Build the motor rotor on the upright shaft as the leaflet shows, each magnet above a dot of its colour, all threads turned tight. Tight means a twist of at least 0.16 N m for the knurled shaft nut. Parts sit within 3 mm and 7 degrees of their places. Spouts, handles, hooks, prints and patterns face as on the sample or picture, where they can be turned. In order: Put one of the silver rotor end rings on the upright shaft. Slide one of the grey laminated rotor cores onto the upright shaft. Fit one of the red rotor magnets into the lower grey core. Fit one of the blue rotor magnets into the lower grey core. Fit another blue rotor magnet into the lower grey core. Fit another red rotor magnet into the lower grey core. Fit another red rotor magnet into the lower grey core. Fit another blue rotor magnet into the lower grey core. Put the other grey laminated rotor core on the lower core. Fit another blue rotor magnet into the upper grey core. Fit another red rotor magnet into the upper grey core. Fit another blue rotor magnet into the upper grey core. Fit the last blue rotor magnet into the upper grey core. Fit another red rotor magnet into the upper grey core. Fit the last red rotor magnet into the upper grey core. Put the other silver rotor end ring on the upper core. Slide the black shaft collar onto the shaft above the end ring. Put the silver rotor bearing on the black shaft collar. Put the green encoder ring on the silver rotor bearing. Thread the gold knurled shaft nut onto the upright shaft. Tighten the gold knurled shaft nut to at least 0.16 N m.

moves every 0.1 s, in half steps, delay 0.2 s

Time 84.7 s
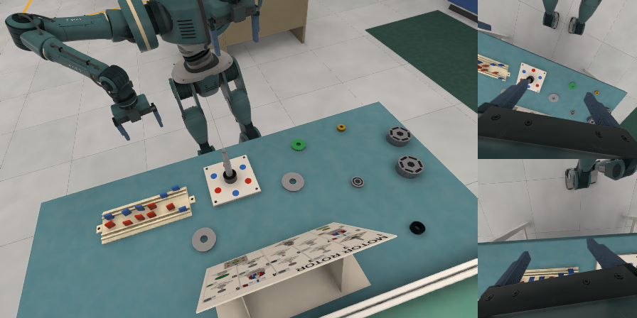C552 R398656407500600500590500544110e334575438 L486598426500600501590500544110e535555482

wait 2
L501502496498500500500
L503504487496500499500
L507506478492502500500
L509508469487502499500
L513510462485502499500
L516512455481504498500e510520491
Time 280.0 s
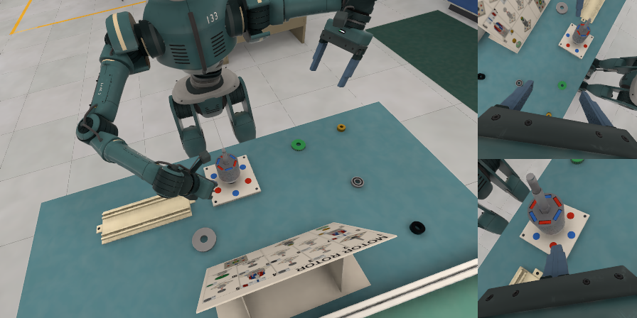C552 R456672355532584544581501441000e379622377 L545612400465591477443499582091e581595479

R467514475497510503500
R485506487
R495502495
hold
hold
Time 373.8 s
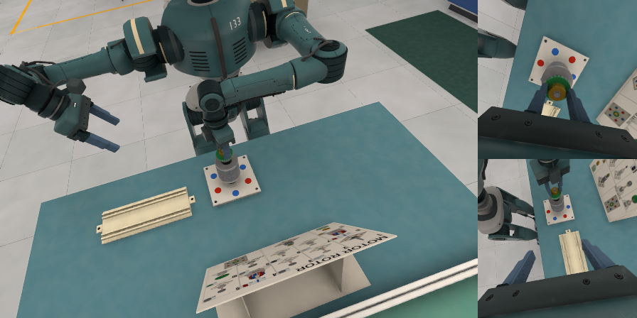C552 R408613362548586515529501404091e339597407 L470654375500600501554500416038e543594394

L500498500500404500500
L500500500500398500500
L500500500500398500500
L500500500500396502500
L500500500500396502500
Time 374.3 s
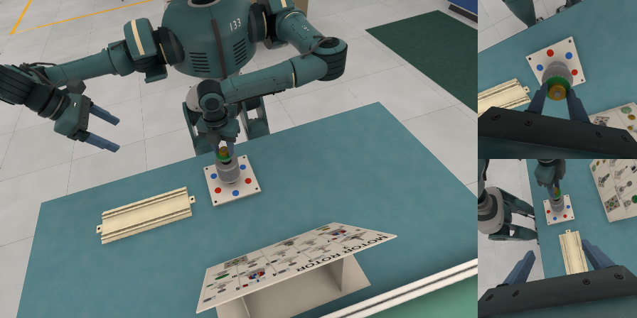C552 R408613362548586515529501404091e339597407 L470654375501600500599499488038e543593395

L500500500502398500500
L500500500502398500500
L500500500500398500500
L500500500500400500500
L500500500500410500500
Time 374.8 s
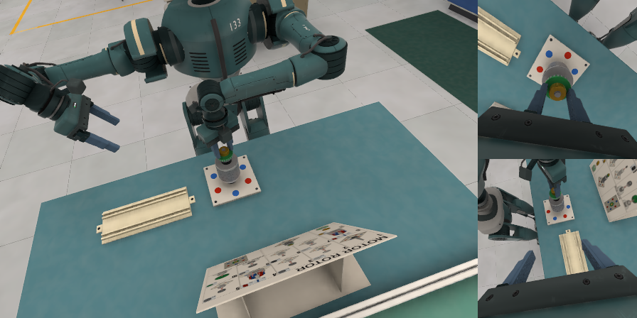C552 R408613362548586515529501404091e339597407 L470654375500600501566499575038e543592395

L500500500500424500500
L500500500500456500500
hold
hold
hold
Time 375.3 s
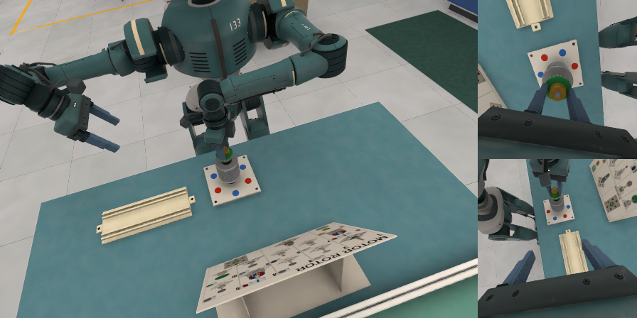C552 R408613362548586515529501404091e339597407 L470654375500600501518499598038e543591395

L500500500500500500462
hold
hold
L500500500
L500500500500514500500e500494500
L500500500500540500500
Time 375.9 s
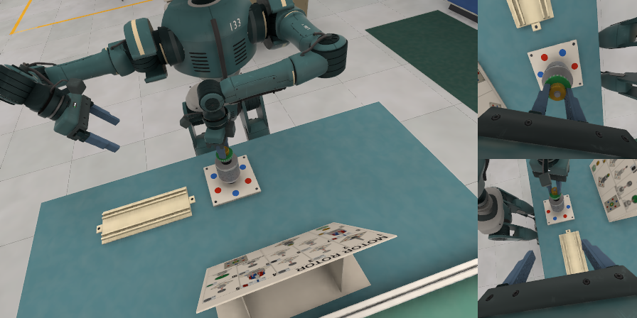C552 R408613362548586515529501404091e339597407 L470654375500600501518499598029e543591395

L500500500500556500500
L500500500500560500500
L500500500500552500500
L500500500500536500500
L500500500500524500500
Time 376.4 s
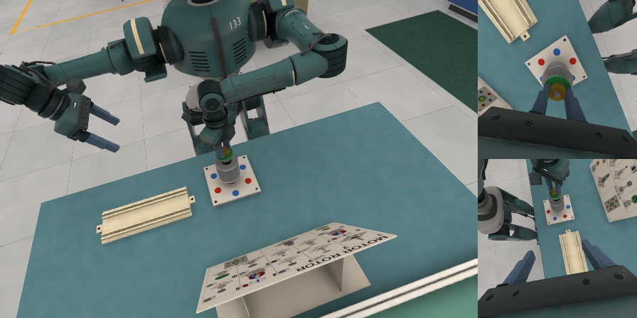C552 R408613362548586515529501404091e339597407 L470654375500600501559499580029e542591395

L500500500500520500500
L500500500500520500500
L500500500500520500500
L500500500500530500500
L500500500500546500500
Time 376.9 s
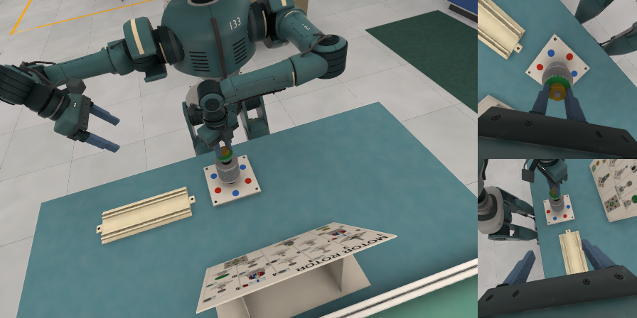C552 R408613362548586515529501404091e339597407 L470654375501600501574499568029e543592395

L500500500498558500500
L500500500498562500500
L500500500500562500500
L500500500500562500500
L500500500500560500500
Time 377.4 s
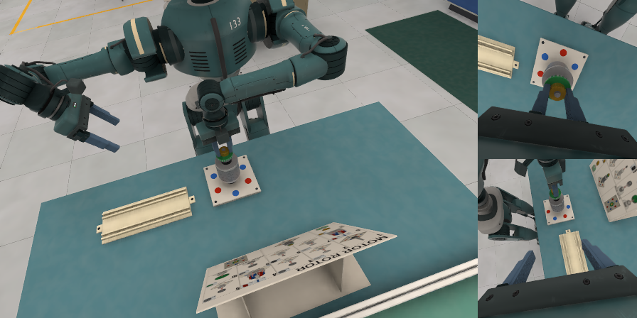C552 R408613362548586515529501404091e339597407 L470654375501600501598499520029e543593395

L500500500500562500500
L500500500500562500500
L500500500500562500500
L500500500500552500500
L500500500500536500500
